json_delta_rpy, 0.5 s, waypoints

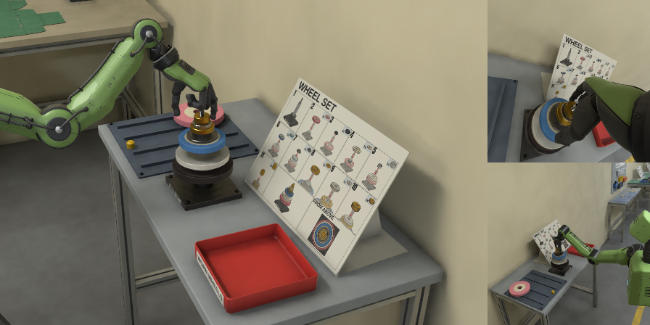R 612 -478 204, 0 0 -100, 59 -81 0, 49, tips 15 3 124, 15 91 126, 7 43 74, -10 41 66. Base. Camera -338 -1612 930, 61 62 -50, 72 -70 2

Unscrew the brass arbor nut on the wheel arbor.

{"arm": {"position": {"x": -25.4, "y": 31.0, "z": 0.5}, "rotation": {"roll": -0.3, "pitch": -0.1, "yaw": -1.7}, "grip": 0.50, "thumb": {"thumb_x": -0.2, "thumb_y": -0.1, "thumb_z": 0.5}, "index": {"index_x": 1.2, "index_y": -2.7, "index_z": 0.2}, "middle": {"middle_x": 0.0, "middle_y": 0.2, "middle_z": -0.3}, "ring": {"ring_x": 0.0, "ring_y": 0.0, "ring_z": 0.1}}, "base": {"forward": 0.3, "left": 0.0, "turn_left": 0.1}}
